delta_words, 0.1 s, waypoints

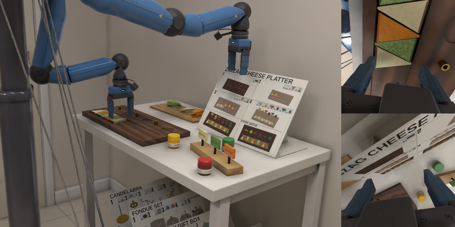R 271 248 1598, 0 100 0, 30 0 -95, 94. L -206 466 1696, 0 100 0, 80 0 61, 85. Base. Camera 520, 1 26 96, 100 -2 0

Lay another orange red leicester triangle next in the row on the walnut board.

R down 1 L right 65 up 9 away 25 tipnear 1 cw 1 B500501500
